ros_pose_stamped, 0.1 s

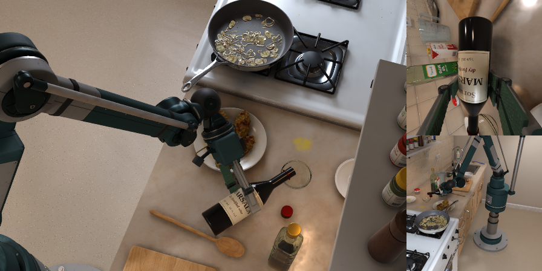R 759 -116 969, 5 -78 -62, 0 62 -78, 72. Camera 448 -535 2349, 18 43 -89, 90 -43 -2
pose: {position: {x: 0.7586, y: -0.1159, z: 0.9694}, orientation: {x: -0.010, y: 0.900, z: -0.436, w: 0.024}}
gripper: {position: 0.0722}

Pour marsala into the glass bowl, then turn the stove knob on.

pose: {position: {x: 0.7583, y: -0.1153, z: 0.9713}, orientation: {x: -0.011, y: 0.899, z: -0.437, w: 0.021}}
gripper: {position: 0.0626}
